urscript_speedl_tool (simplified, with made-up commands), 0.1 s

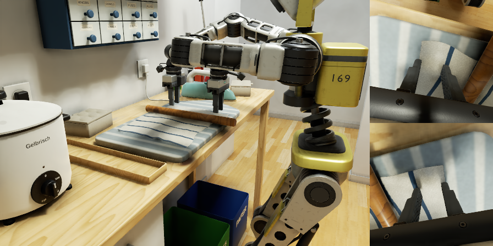R -49 327 1222, 0 100 0, 48 0 88, 35. L 128 327 1108, 0 100 0, -48 0 -88, 35. Base. Camera 380, 0 33 94, 100 1 0

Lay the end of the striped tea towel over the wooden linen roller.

right: speedl(in_tool([0.002, 0.003, 0.026, 0.00, 0.00, -0.04]), a=5)
right: rq_move(175)
left: speedl(in_tool([-0.003, 0.002, 0.021, 0.00, 0.00, 0.00]), a=5)
left: rq_move(174)
set_base([0.000, 0.000, 0.00])
